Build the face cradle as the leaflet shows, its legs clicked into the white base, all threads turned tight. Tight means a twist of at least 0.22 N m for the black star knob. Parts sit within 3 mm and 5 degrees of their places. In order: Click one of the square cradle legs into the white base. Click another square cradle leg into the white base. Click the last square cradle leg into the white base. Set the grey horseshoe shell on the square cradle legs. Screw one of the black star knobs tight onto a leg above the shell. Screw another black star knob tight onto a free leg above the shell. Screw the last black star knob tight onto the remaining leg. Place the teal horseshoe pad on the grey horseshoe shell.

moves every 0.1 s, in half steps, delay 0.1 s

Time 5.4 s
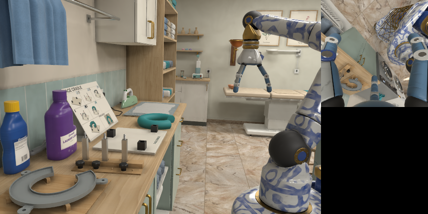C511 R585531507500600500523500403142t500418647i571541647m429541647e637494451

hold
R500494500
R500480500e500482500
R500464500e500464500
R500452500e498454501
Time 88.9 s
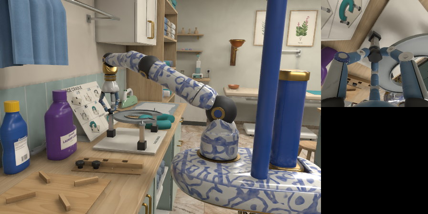C511 R436573583500600500598500479026t500479646i519511646m482511646e490513522

hold
R499500498500504500500
Ri478490489m517487490
hold
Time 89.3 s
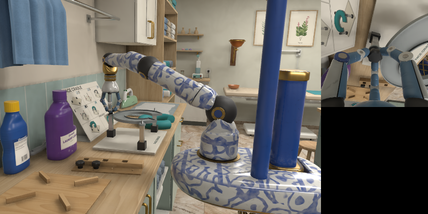C511 R436573583500600500591500458026t500479646i519511646m482511646e489514521

Rt500512495i483492492m513490493
R501500497500496500500t500504498i494497498m505497498
R501500497500494500500t500499500i501500500m500501500
R499500498500488500500t500499500m499501500
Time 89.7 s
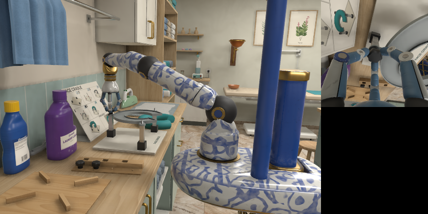C511 R437572583500600500591500459028t500478647i520511647m482511646e489514521

R499500498500476500500t500499500i501501500m498501500
R500500500500440500500t500498500i501501500m498501500
R500500500500406500500t500497500i502501500m497502500
R501500502499390498500i502500499m498501500
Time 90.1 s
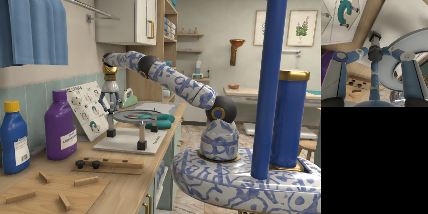C511 R436572583500600500598500480033t500476647i522513647m480512646e489513521

R500500500499386498500
R500500500500384500500t500499500m499500500
R502498499500384500500t500499500m499500500
R502498499500384500500t500499500m498500501
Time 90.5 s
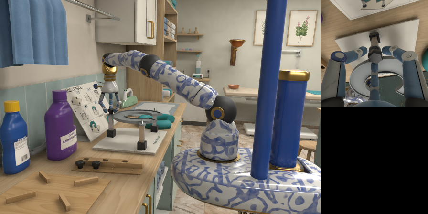C511 R436573583500600500574500567037t500474647i524513646m478513646e491512522

R501500502500386500500
R501500502500386500500
R500498500500386500500
R500498500500386500500e501500506
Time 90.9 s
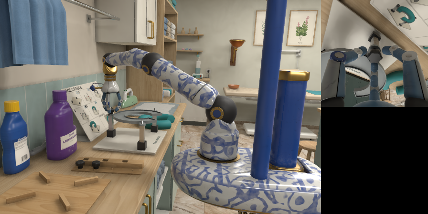C511 R437573583500600500509500600039t500473647i524513646m476513647e493510524

R500500500499384498500
R500500500499384498500
R501500502500386500500
R500500500500386500500
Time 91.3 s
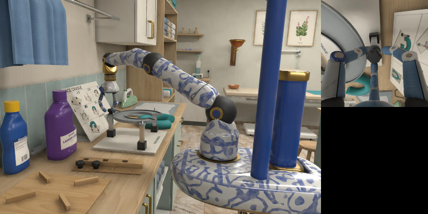C511 R436573583500600500424500565039t500473647i524513646m476513647e494510525

R500500500500384500500
R500498500500384500500
R502498499500386500500
R500498500500386500500
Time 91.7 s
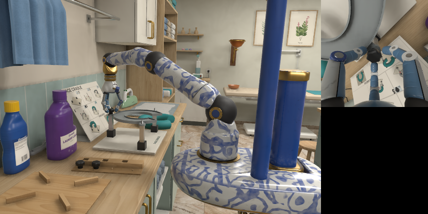C511 R436573583500600500400500496039t500473647i524513646m476513647e496509527

R500500500502394499500t500503500i498500501m504498500
R501500502502432499500t500505500i496498501m505497500
R500498500500474500500t500505500i496498500m506497499
Rt500505500i495497500m506497500
